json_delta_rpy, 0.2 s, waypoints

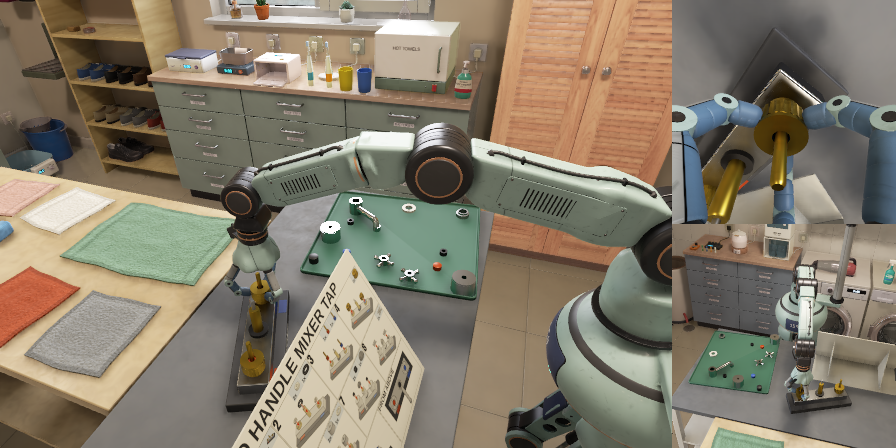R 686 116 69, 2 3 -100, -85 -53 -3, 37, tips 0 -28 132, 22 12 131, -23 13 131. Base. Camera 262 685 738, 32 -75 -59, -93 -36 -5

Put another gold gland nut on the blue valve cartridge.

{"arm": {"position": {"x": -0.1, "y": 0.1, "z": -2.0}, "rotation": {"roll": -0.1, "pitch": 0.0, "yaw": -9.2}, "grip": 0.16, "thumb": {"thumb_x": 0.0, "thumb_y": -1.0, "thumb_z": 0.0}, "index": {"index_x": -1.1, "index_y": 0.1, "index_z": 0.0}, "middle": {"middle_x": 0.9, "middle_y": 0.0, "middle_z": 0.0}}, "base": {"forward": 0.2, "left": 0.4, "turn_left": 0.0}}
